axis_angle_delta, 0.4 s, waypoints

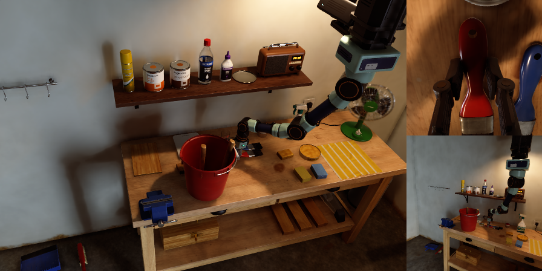R 315 338 35, 0 11 -99, 100 7 0, 28. Base. Camera -1060 938 1420, 74 -21 -64, -22 -97 5

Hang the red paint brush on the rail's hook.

position: 0.6 0.1 6.5; rotation: -0.11 -0.26 0.96 20.0; gripper: 0.0
base: 0.0 0.0 0.0
